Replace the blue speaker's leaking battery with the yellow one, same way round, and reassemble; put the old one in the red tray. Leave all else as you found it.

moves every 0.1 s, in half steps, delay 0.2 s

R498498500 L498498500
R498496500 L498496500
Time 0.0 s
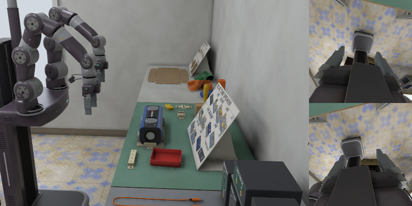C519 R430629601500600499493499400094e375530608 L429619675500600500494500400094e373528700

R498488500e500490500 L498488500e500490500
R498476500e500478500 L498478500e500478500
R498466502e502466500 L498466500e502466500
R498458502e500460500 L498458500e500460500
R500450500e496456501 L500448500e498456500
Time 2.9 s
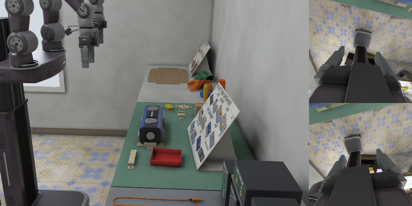C519 R430574601500600500493500400094e375476608 L430565675500600500494500400094e374474700

R498510502500484500500 L509508519500498500500
R497526505500466500500 L522520539500494500500
R497544507500448500500 L536532561500490500500
R497554507500434500500 L546538576500490498500
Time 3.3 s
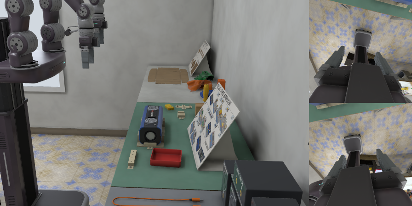C519 R429576601500600500501500400094e375476608 L431566677499600500495500400094e374474700

R495560509500428500500 L551544585502488498500
R493560509500426498500 L552546589502488498500
R493560507500424498500 L552546589502488498500
R495560507500424498500 L552546589502488498500
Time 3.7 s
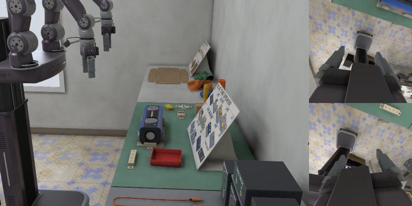C519 R429586602499600500540500408094e382479608 L439574691499600499502499400094e383476701

R495560509500426500500 L552546589504486497500
R493560509500426500500 L552546589504486499486
R493558507502428500500 L552546589502488498500
R495554505502434498500 L552548589502488498500
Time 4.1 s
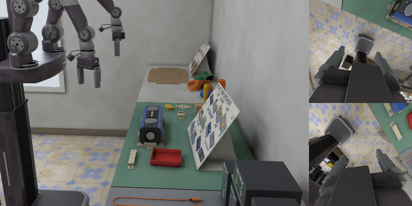C519 R429601604499600500586500448094e391484608 L452585711500600499512499401093e397481707

R495540505500448498500 L552546589502488498500
R494526503500464498500 L552546587502486498500
R496512503500482500500 L549544584502488498500
R498504500500494500500 L546540578502488498500
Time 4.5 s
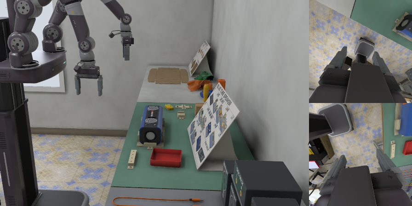C519 R428611605500600500599500489094e399490608 L463595729499600499521499402080e410491716

L536530561504492497500
L523520543504494497500
L511508521
hold
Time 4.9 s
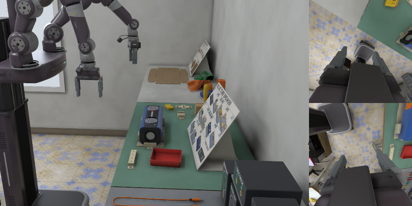C519 R428613606500600500600500494094e401492608 L472603743500600500528500404080e419502725

hold
R498498498 L498498498500500500500
hold
hold
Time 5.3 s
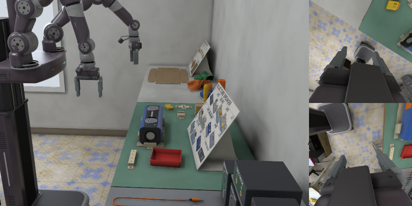C519 R428613606500600500600500494094e401491608 L473604745500600500529500404080e420504727

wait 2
R496498499 L496496499
L495496497
R496498499
hold
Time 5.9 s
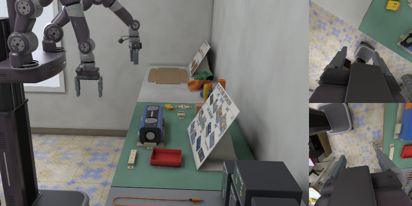C519 R428613606500600500600500494094e401491608 L473604745500600500529500404080e420504727

R498498498
R498498498
B502500499
B507501497
B515503493
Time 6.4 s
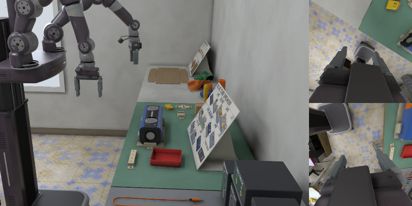C519 R428612606500600500600500494094e400491608 L473604745500600500529500404080e420503726

B524505488
B533506484
B541507481
B547508478
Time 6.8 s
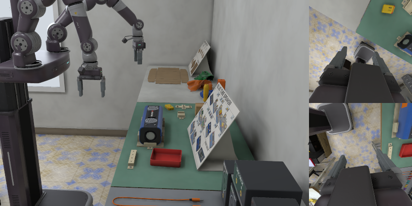C519 R431612604500600500600500492094e405491607 L479603743501600500527500404080e427504726

B553509475
B558510473
B562511471
B564511469
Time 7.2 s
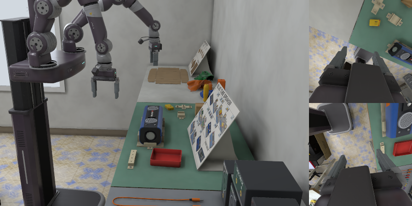C519 R450612601500600500599500485094e421491605 L508604735500600500520500402080e450504722

B567511468
B568511468
B567511468
B565511469
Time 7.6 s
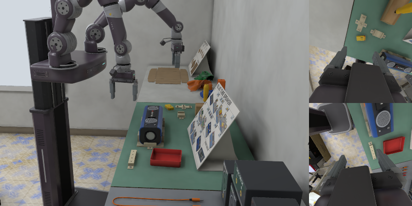C519 R472612594500600500597500476094e443491601 L541604723500600500511500401080e482504715

B563510471
B559510472
L496496500 B554509474
B548509477
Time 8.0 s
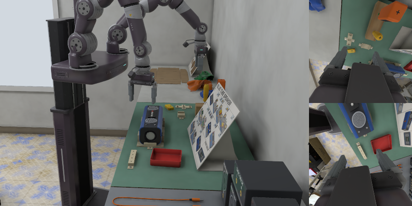C519 R493612585500600500595500468094e464491595 L573604708500600500502500400080e514503705

B542507481
B534506484
B526505487
B518504491
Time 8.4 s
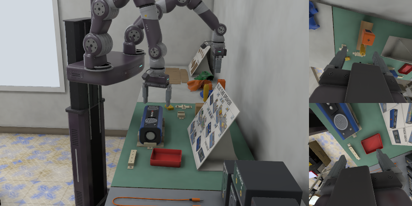C519 R508612578500600500592501462094e480491589 L595604695500600500496500400080e537503696

B510502495
hold
hold
hold
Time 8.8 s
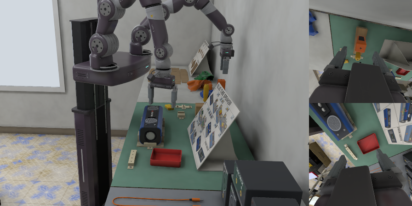C519 R512612575500600500592501460094e487491587 L603604690500600500494500400080e546503691

hold
hold
L496520497
L490540499
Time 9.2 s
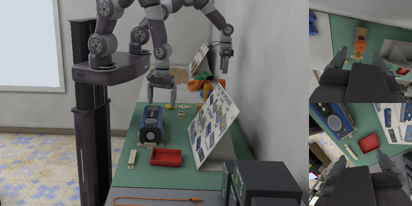C519 R512612575500600500592500460094e487491587 L602604690500600500494500400080e546503691

L486554499500498500500
L488560500
L493568499
L496572500
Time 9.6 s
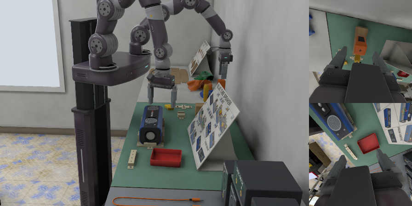C519 R512612575500600500592500460094e487491587 L601612690500600500495500400080e549507691

L497568499
L497560499
L497546499
L497534499
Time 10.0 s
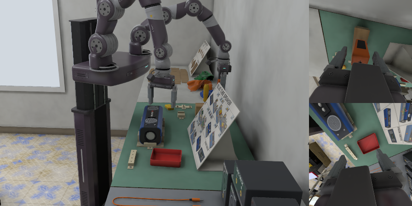C519 R512612575500600500592500460094e487491587 L600627690499600500495500400080e554516691

L497516499
L498504501
hold
L497498499500500500460
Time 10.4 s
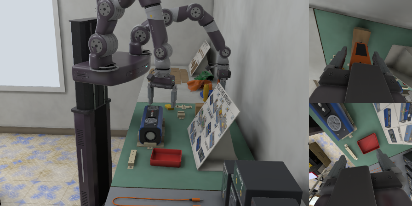C519 R512612575500600500592500460094e487491587 L600634690500600500495500400080e556521691

L497498499500500500460
L497498499500500500460
L497498499500500500460
L497498499500500500490
L497498499500500500490
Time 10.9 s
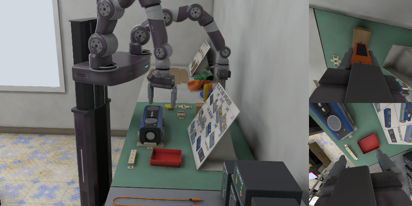C519 R512612575500600500592500460094e487491587 L600634690500600500495500400046e556521691

L497498499500500500490
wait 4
R513498516505500497500 L497476499
R531496535513500495500 L497450499
R551496554522500490500 L498424501
R563496568527500487500 L498412501
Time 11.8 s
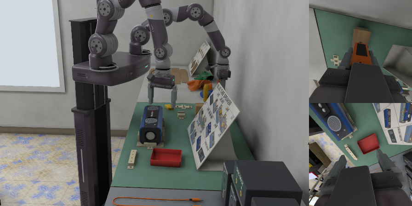C519 R513612576500600501591500460094e487491587 L600633690500600500495500400047e556520691

R572494577531500485500 L497404499
R578492578532500484500 L495404496500498500500
R579490580534500483500 L484408484500490500500
R579490580534500483500 L467418466500480500500
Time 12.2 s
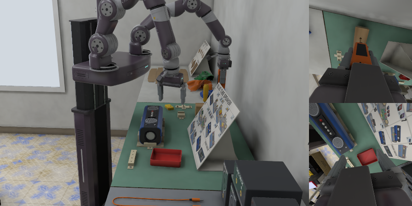C519 R526612589507598518592501460094e491494590 L600616690500600500495500400047e550509691

R574490576532500484500 L448442444500466500500
R566490566529502486500 L432466428500454500500
R550492553524502489500 L425482418498448501500
R534494536517500490500 L424488416498448501500
